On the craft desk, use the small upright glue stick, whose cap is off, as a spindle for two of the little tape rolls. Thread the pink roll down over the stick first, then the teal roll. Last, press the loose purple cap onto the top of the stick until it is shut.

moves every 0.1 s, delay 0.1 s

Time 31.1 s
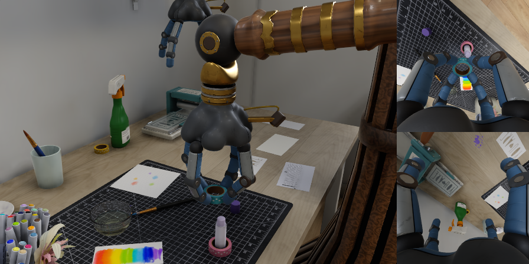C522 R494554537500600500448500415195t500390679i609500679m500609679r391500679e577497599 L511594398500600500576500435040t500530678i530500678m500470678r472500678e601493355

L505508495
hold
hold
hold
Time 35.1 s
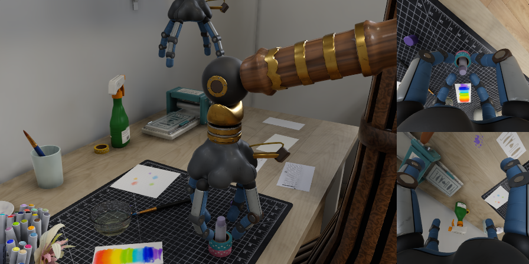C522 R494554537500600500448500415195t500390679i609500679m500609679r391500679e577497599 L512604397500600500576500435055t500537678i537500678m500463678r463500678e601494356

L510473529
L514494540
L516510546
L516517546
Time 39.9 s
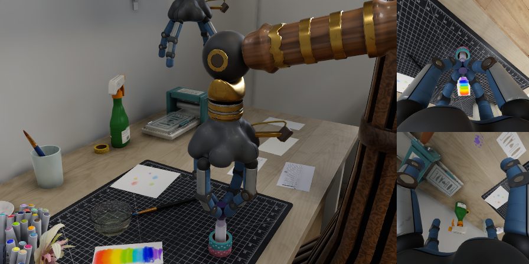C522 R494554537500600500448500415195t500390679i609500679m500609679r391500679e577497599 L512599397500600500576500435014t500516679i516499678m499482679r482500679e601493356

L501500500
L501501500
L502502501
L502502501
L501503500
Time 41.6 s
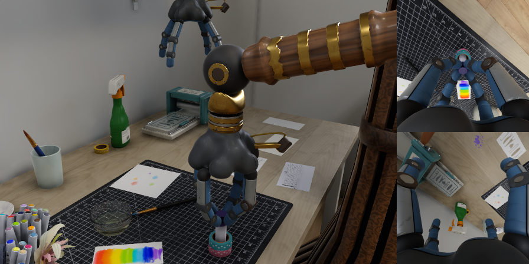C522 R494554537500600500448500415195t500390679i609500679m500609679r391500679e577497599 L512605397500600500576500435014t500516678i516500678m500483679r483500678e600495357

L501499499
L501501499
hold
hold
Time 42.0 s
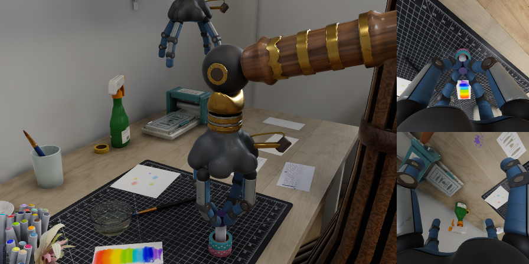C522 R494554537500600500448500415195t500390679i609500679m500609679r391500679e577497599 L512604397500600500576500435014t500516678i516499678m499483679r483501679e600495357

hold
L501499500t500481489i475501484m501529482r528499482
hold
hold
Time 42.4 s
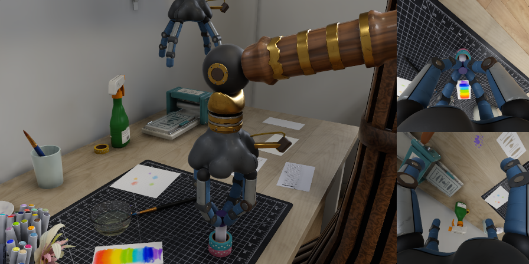C522 R494554537500600500448500415195t500390679i609500679m500609679r391500679e577497599 L512604397500600500576500435014t500516679i516499678m500483679r483500679e600495357

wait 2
Lt500490495i487501493m500516492r515500492
Lt500499500i499500500m500501500r501500500
L501500500t500501500i501500500m500499500r499500500
Lt500501499i501500499m500499499r499500499
Lt500502499i502500499m500498499r499500499
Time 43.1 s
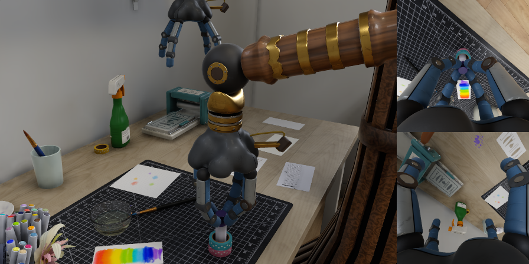C522 R494554537500600500448500415195t500390679i609500679m500609679r391500679e577497599 L512604397500600500576500435018t500518679i518499679m499481680r481501680e600495357

Lt500502499i502500499m500498499r498500499
Lt500509500i509500500m500491500r491500500
Lt500514500i515501501m500487500r486500500
Lt500517500i518501501m500483500r483500500
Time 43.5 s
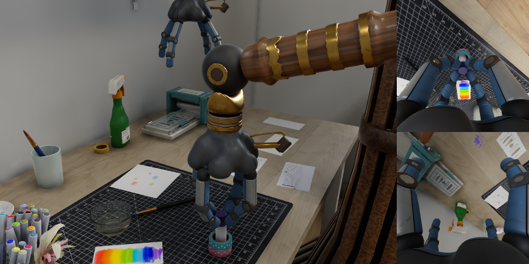C522 R494554537500600500448500415195t500390679i609500679m500609679r391500679e577497599 L512604397500600500576500435028t500524678i523499678m499476679r476501678e600495357

Lt500517500i519501501m500482500r482499500
Lt500512500
hold
Li503500500
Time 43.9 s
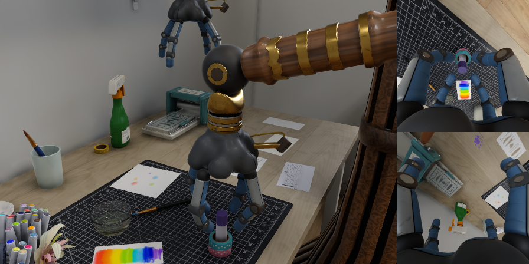C522 R494554537500600500448500415195t500390679i609500679m500609679r391500679e577497599 L512604397500600500576500435066t500543678i543500679m499457679r457500678e600495357

hold
hold
hold
L502496500
L502490500
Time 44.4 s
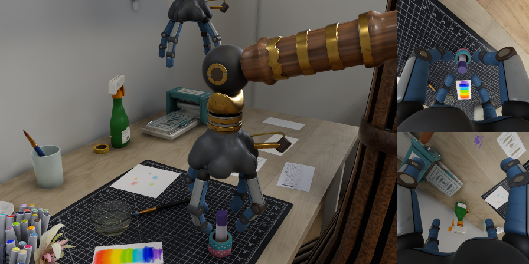C522 R494554537500600500448500415195t500390679i609500679m500609679r391500679e577497599 L512604397500600500576500435069t500544678i545500679m499456679r455500679e600495357

L502482500
L501471501
L498464504
L494462508
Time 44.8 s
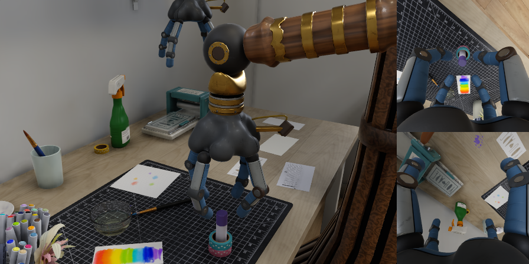C522 R494554537500600500448500415195t500390679i609500679m500609679r391500679e577497599 L512592397500600500576500435069t500544678i545500679m499456679r455500679e602492355

L490465513
L486471518
L485478518
L489485514
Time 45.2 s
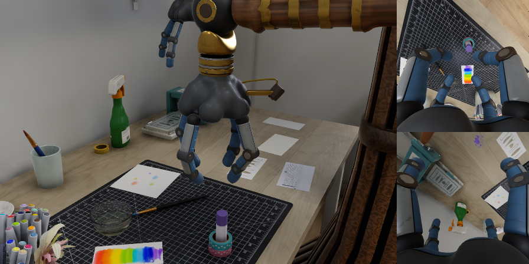C522 R494554537500600500448500415195t500390679i609500679m500609679r391500679e577497599 L506579404500600500576500435069t500544678i545500679m499456679r455500679e597495356

L494492508
hold
L501499501
hold
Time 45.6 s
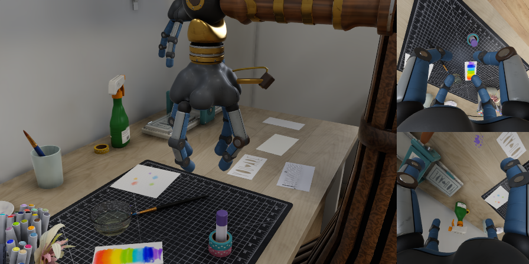C522 R494554537500600500448500415195t500390679i609500679m500609679r391500679e577497599 L504577406500600500576500435069t500544678i545500679m499456679r455500679e595497356

hold
hold
hold
hold
hold
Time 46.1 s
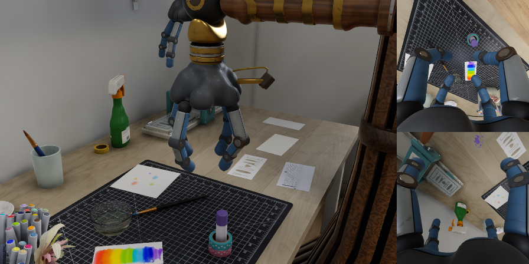C522 R494554537500600500448500415195t500390679i609500679m500609679r391500679e577497599 L504577406500600500576500435069t500544678i545500679m499456679r455500679e595497356

hold
hold
hold
hold
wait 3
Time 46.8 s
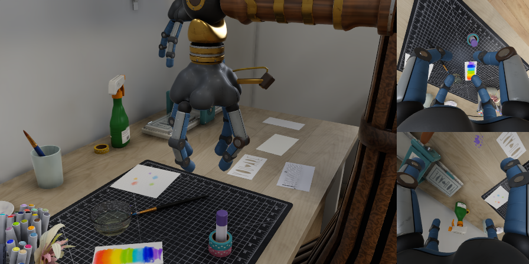C522 R494554537500600500448500415195t500390679i609500679m500609679r391500679e577497599 L504577406500600500576500435069t500544678i545500679m499456679r455500679e595497356

hold
hold
hold
hold
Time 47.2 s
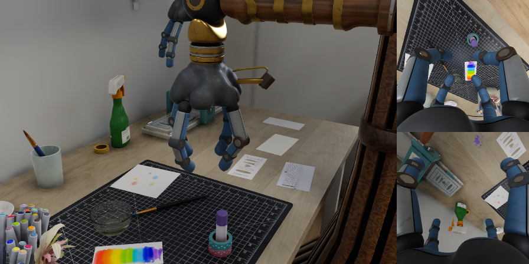C522 R494554537500600500448500415195t500390679i609500679m500609679r391500679e577497599 L504577406500600500576500435069t500544678i545500679m499456679r455500679e595497356

done
